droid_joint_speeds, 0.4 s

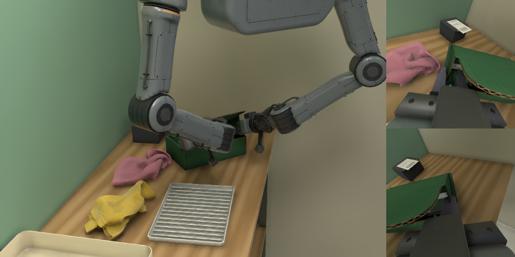R joints -19 21 -55 90 51 -10 24, 324 -133 94, 87 0 -50, -2 -100 -5, 2. L joints -9 19 -71 85 63 -17 28, 321 90 96, 87 0 -49, 3 -100 5, 24. Torso joints 713. Base. Camera -1026 727 778, 83 -41 -39, -46 -89 -3

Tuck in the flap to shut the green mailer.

[0.00, 0.00, 0.00, 0.00, 0.00, 0.00, 0.00, 1.00, -0.07, 0.57, -0.04, 0.63, -0.07, -0.20, 0.01, 0.75, 0.000, 0.000, 0.000, 0.000]
